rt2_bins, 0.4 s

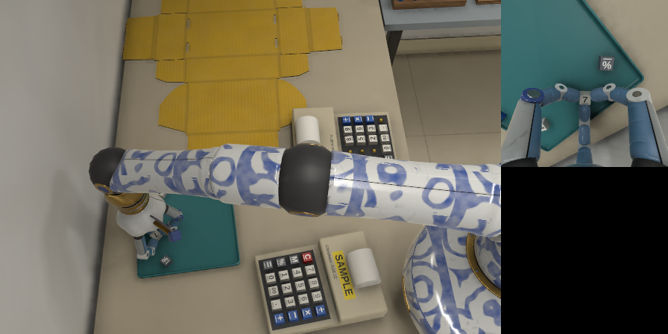R 668 -131 10, -8 6 -100, 94 34 -5, 17, tips 0 -16 133, 15 9 133, -14 8 133. Base. Camera 454 247 974, 2 -48 -88, -100 4 -4

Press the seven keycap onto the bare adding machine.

0 127 128 130 128 128 128 252 128 128 127 126 126 126 131 127 126 128 128 128
